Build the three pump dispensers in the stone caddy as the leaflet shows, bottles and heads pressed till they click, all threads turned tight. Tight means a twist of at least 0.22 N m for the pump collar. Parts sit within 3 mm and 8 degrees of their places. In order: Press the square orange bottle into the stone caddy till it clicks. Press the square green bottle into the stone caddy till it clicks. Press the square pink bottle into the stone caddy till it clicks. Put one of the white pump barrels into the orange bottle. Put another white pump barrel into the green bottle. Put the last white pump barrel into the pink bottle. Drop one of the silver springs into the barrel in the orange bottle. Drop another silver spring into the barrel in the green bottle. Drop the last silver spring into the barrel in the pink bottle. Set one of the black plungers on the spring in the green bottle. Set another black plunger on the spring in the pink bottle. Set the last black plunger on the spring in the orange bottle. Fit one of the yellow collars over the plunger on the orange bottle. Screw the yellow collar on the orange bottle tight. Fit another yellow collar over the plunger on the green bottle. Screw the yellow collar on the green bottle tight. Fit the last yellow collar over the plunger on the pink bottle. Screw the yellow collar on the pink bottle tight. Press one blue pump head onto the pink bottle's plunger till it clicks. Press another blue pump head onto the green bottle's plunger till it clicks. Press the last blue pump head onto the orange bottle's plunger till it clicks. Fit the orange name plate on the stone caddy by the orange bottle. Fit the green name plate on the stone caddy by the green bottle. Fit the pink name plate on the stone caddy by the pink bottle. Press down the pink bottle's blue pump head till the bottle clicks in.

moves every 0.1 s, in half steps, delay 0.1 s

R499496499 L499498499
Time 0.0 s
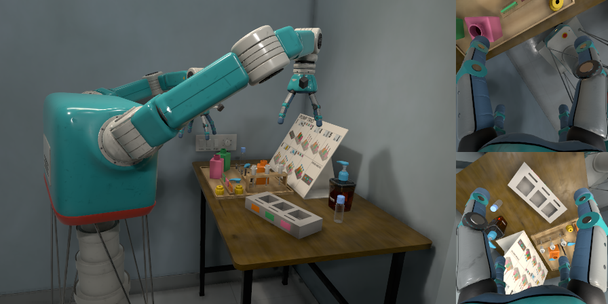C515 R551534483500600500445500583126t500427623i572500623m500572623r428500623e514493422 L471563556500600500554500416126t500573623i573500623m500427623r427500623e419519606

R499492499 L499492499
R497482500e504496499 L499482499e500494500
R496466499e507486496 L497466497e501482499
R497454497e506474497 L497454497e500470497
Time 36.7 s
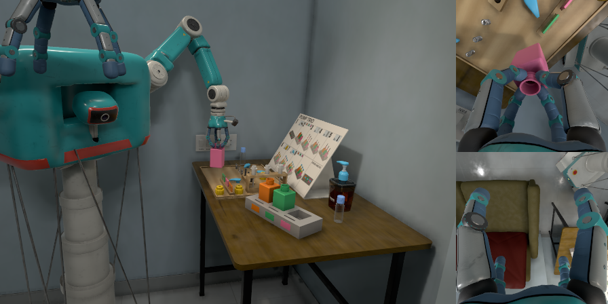C515 R451501354500600500553500585126t500427623i572500623m500572623r428500623e382469359 L489575580500600500513500401020t500515622i518500622m500481623r484500623e452462602

L536434443500516500500t500476485i466499475m501537472r534499475
L549462422499514501500t500475483i465499473m501538469r535499473
L556480412499514501500i465499473m501538469r534499473
L559488409500516500500i465499473m501538469r534499473
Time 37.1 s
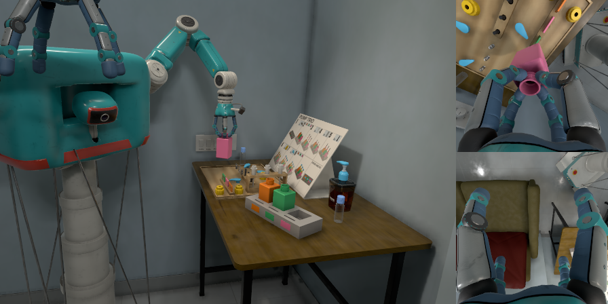C515 R451501354500600500553500585126t500427623i572500623m500572623r428500623e382469359 L499565564500600500502500400020t500515622i518500622m500482623r485500622e457467604

L559490409500516500500i465499474m501538471r534499474
L557488410500514500500i465499474m501538471r534499474
L557488410500514500500i465499474m502538471r534499474
L557490410500516500500i465499473m502538470r534499474
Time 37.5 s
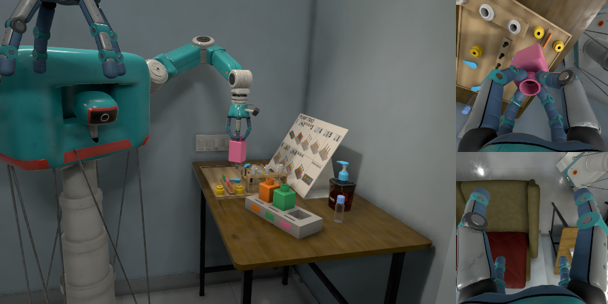C515 R451501354500600500553500585126t500427623i572500623m500572623r428500623e382469359 L512563544500600500490500400020t500515622i518500622m500482623r485500622e476488603

L556490409500516500500i465499473m502538470r534499474e583584450
L554488410500516500500i465498473m502538470r534498474e579570431
L556488409500516500500t501476484i465498473m502538470r534498474e573560420
L557490410499516499500t501476484i465498474m502538470r534498474
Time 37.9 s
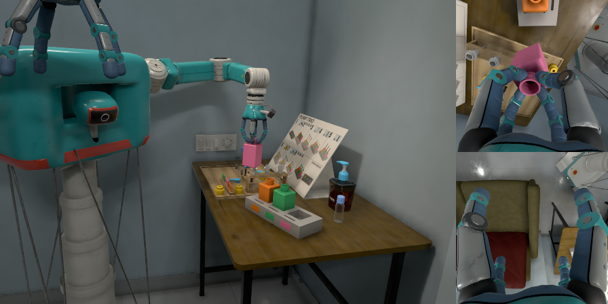C515 R451501354500600500553500585126t500427623i572500623m500572623r428500623e382469359 L525561524499600500478500402020t500515622i518500622m500482623r485500622e494505589

L559488409499516499500t501476484i465498474m502538470r534498474
L556488412500514500500t501476484i465498474m502538470r534498474
L556488409499514499500t501476484i465498473m502538469r534498474
L556488409499516499500t501476484i465498473m503538469r534498474
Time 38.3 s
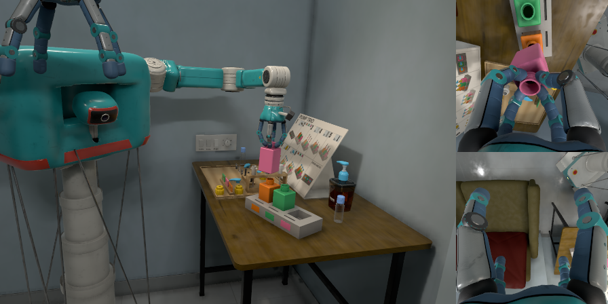C515 R451501354500600500553500585126t500427623i572500623m500572623r428500623e382469359 L538559503499600500467500406020t500515622i518500622m500482623r485500622e505511568

L557488410499516499500t501476484i465498473m503538469r534498474
L557488410500516497500t501476484i466498474m503538469r533498474
L554504413500516497500t501478485i464497474m503539469r530497477
L550528423499514499500t501478485i463497473m503539469r529497478
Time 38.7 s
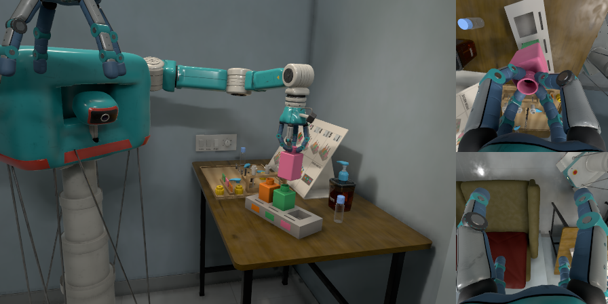C515 R451501354500600500553500585126t500427623i572500623m500572623r428500623e382469359 L551559483500600500456500410019t500513622i520500623m500481623r488500621e509511542

L536556446499514499500t501478486i463497474m503539469r529497479
L515578479499514499500t501479486i463497474m504539469r529497479
L504580499499510499500t501479486i463497473m504539469r529497479
L501560504499506499500t501481488i465497476m504537472r526497482
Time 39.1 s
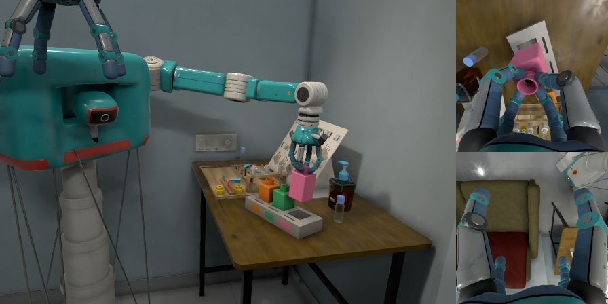C515 R451501354500600500553500585126t500427623i572500623m500572623r428500623e382469359 L556574476500600500447500415019t500513622i520500623m500481623r488500621e507517530

L499534501t501483491i468497480m505534476r522496486
L499512501t501486492i471496483m505531479r518496489
Lt501486492i469496480m505531479r518496489
Lt501483490i464497475m505536473r522496487
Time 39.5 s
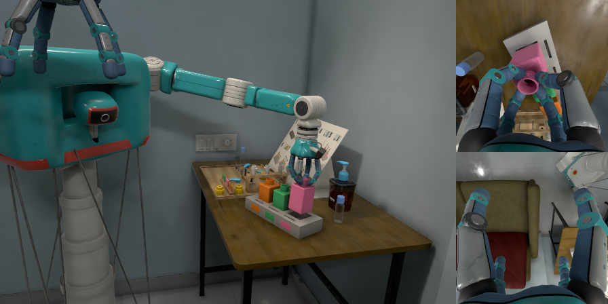C515 R451501354500600500553500585126t500427623i572500623m500572623r428500623e382469359 L556579476500600500446500416019t500514622i520500623m500481623r487500622e507520530

Lt501481488i462497471m505539469r525496484
Lt502479486i459497467m504541464r528496480
Lt502479486i461497469m505539468r528496480
L496494501t502479486i463497472m505539467r527496480
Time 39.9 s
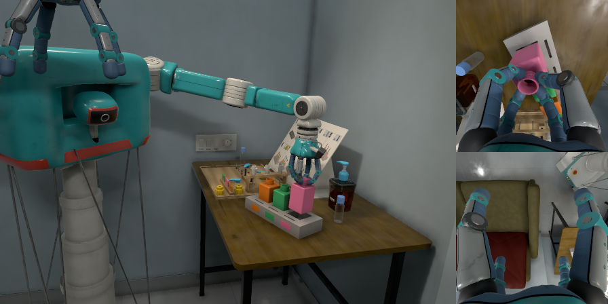C515 R451501354500600500553500585126t500427623i572500623m500572623r428500623e382469359 L556579476500600500446500416019t500513622i520500623m500481623r487500622e507520530

Lt502479486i463496472m505539467r527496481
Lt502480486i463496472m505539467r526496481
Lt502480487i463496472m505539467r526496482
Lt502480487i463496472m506539467r526496482
L499498501501500499500t502480488i463496472m506539467r525496483
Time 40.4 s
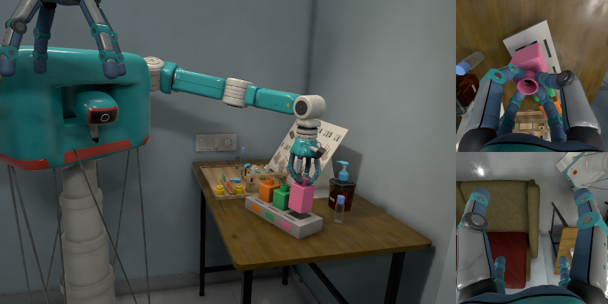C515 R451501354500600500553500585126t500427623i572500623m500572623r428500623e382469359 L555579476500600500446500416019t500513622i520500623m500481623r488500622e507520530

L497500503503500494500t502480488i463496472m506539467r525495483
L494502503504502490500t502480488i463496472m506539467r525495484
L494502503t502480488i463496472m506539467r525495484
L496504501t502480487i462496471m506539466r524495483
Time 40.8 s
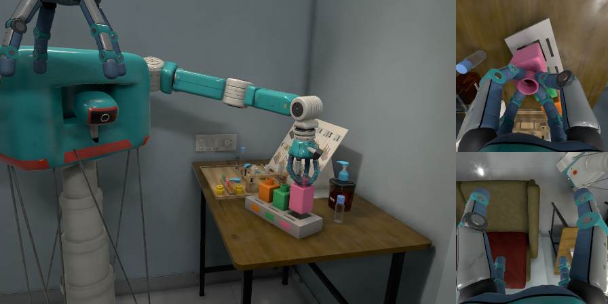C515 R451501354500600500553500585126t500427623i572500623m500572623r428500623e382469359 L555580476505600502445504416019t500514622i520500623m500481623r487500622e507520532

L499512501501500499500t502480487i462496471m506539467r524495484
L499522501t502480487i462496471m506539466r524495484
L499526501t502480488i463496472m507539467r524495485
L499526501t502480488i463496472m507539467r524495485
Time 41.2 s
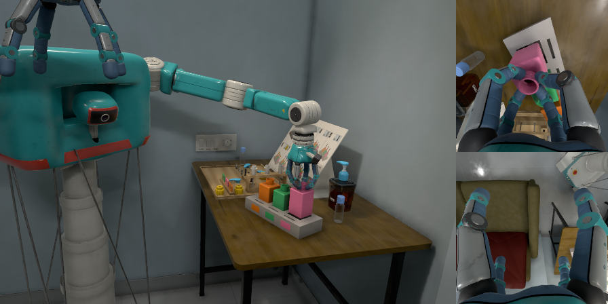C515 R451501354500600500553500585126t500427623i572500623m500572623r428500623e382469359 L555585477505600503445505417019t500514622i520500623m500481623r487500622e506522531

L499526501t502481487i462496471m507539466r523495485
L499524501t502481487i462496470m507539466r523494485
L500520500t502481488i462495471m507539466r523494485
L500514500t502481488i463495472m507539466r523494486
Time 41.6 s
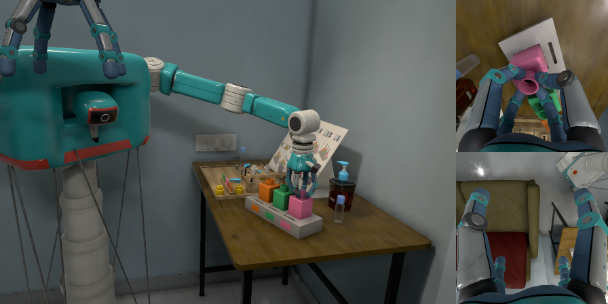C515 R451501354500600500553500585126t500427623i572500623m500572623r428500623e382469359 L555590476505600502445505417019t500514622i520500623m500481623r487500622e506525530

L499512501t502481489i463495472m507539466r522494486
L499518501t502481488i463495471m507539466r522494486
L500522503t502481489i463495472m507539466r522494487
L499526504t503482489i463495472m508539466r521494487
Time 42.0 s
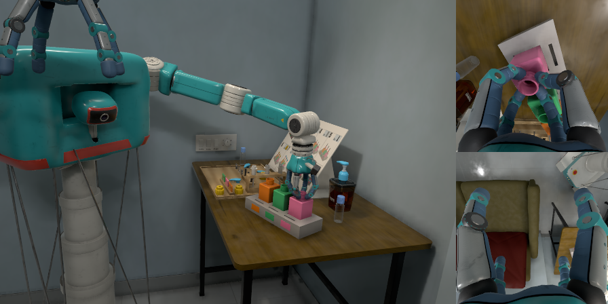C515 R450501354500600500553500585126t500427623i572500623m500572623r428500623e382469359 L555591476506600502445505417019t500513622i520500623m500481622r487500622e505525529

L499528504t500476484i464500474m500537473r532500474
L499528504
L499528504
hold
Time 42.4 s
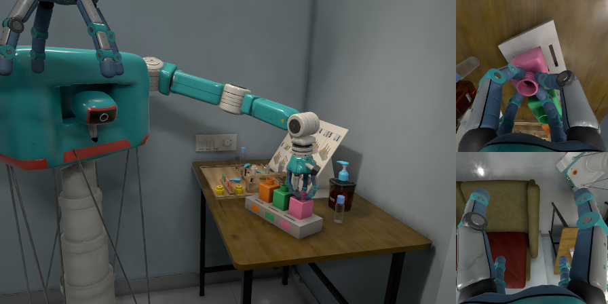C515 R450501354500600500553500585126t500427623i572500623m500572623r428500623e382469359 L555591476506600502445505417018t500513621i520500623m500481622r488500620e505526529

hold
L497516506
L497506506
L499500504
L499494504
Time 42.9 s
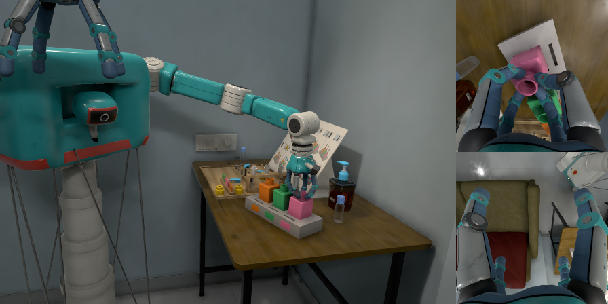C515 R451501354500600500553500585126t500427623i572500623m500572623r428500623e382469359 L555591476506600502445505417018t500512621i521500623m500481623r488500621e506525530

hold
L499496501
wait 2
L496496501501502499500
L493498501500504497500
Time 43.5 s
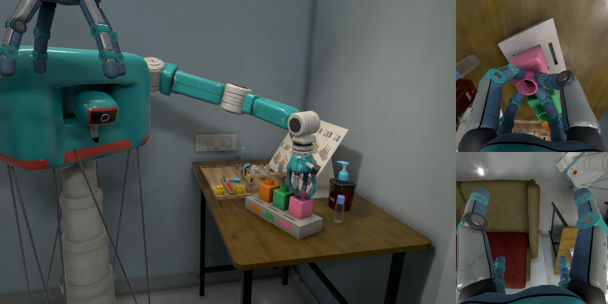C515 R451501354500600500553500585126t500427623i572500623m500572623r428500623e382469359 L555590476505600502445505417018t500512621i521500623m500480623r488500621e506525530

L496502501t500478484i463500473m500539471
L499508501
L499514501
L497520503
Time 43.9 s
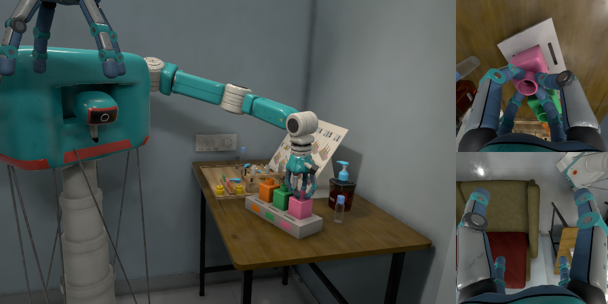C515 R451501354500600500553500585126t500427623i572500623m500572623r428500623e382469359 L554591476507600502444506417018t500512621i521500623m500480623r488500621e506525531

L497526503
L497530503501500501500
L499532504
L499534504
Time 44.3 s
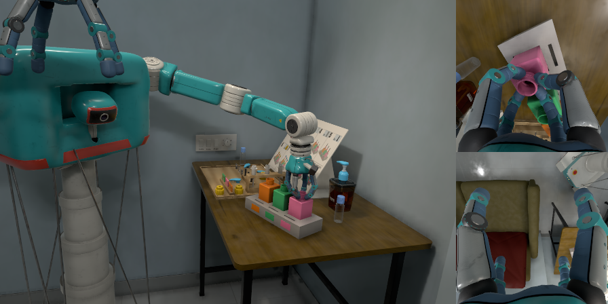C515 R450501354500600500553500585126t500427623i572500623m500572623r428500623e382469359 L554591476508600502444506417018t500512621i521500623m500480623r488500620e506526531

L499534504
hold
hold
L499522504
L499510504
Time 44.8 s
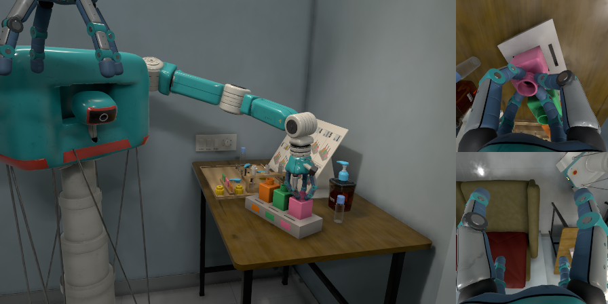C515 R450501354500600500553500585126t500427623i572500623m500572623r428500623e382469359 L554591476508600502444506418018t500512621i521500623m500480623r488500620e506526531

L499502504
L497494503
hold
hold
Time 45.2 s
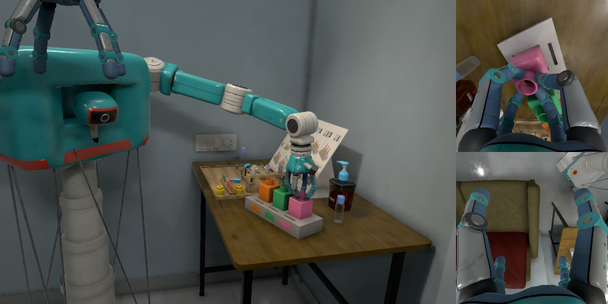C515 R451501354500600500553500585126t500427623i572500623m500572623r428500623e382469359 L554591476507600502444506418018t500512621i521500623m500480623r488500620e506525531

hold
L497494503
L497492503
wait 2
L499494501t500488494i478500490m500522489r517500490
Lt500500499i499500500m500501500r501500500
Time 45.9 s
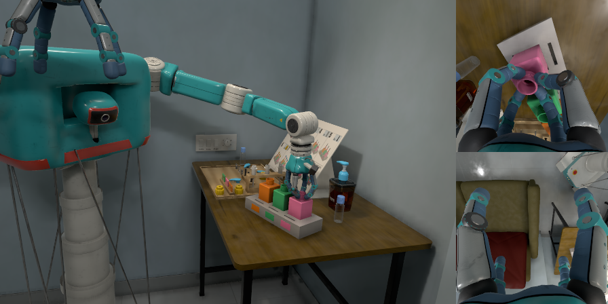C515 R451501354500600500553500585126t500427623i572500623m500572623r428500623e382469359 L554591476507600502444506418019t500513621i521500623m500480623r488500621e506525531

L497494503t500501500i501500500m500499500r499500500
L497490503t500502499i502500499m500498499r498500499
L499474501t500503499i502500499m500497499r497500499
L497454506t500509500i506500499m500493499r490500500
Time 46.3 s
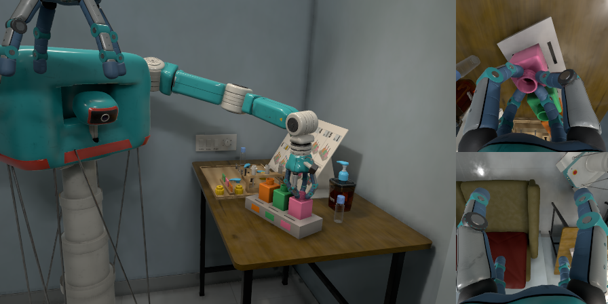C515 R451501354500600500553500585126t500427623i572500623m500572623r428500623e382469359 L554588477507600502444506418025t500516621i525500623m500478623r486500621e506524532

L486442526t500510502i506500500r489500502
L475442548t500508502i503500500m500496500r490500502
L468456572500500503500t500505501i499500500
L461476585499500504500i499500500r496500501
